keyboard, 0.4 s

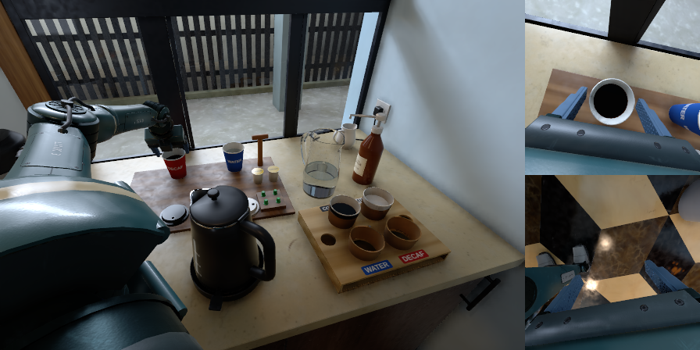R 302 933 -292, 1 100 -1, 73 -1 -68, 110. L -313 449 742, -10 86 50, 98 -1 21, 87. Base. Head 44 37. Camera 1421, 0 60 80, 100 0 0

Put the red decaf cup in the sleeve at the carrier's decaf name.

L> f8 x6
